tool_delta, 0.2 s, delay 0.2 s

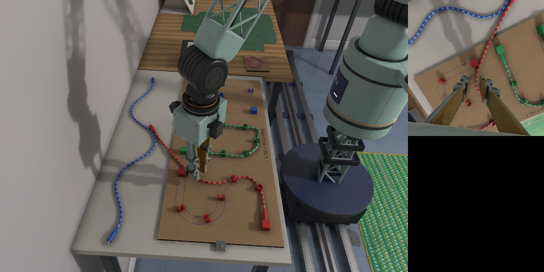R 12 706 589, 0 100 0, 60 0 80, 23. Camera 757, 3 70 72, 100 -4 0

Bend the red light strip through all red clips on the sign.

R502501526500500500500
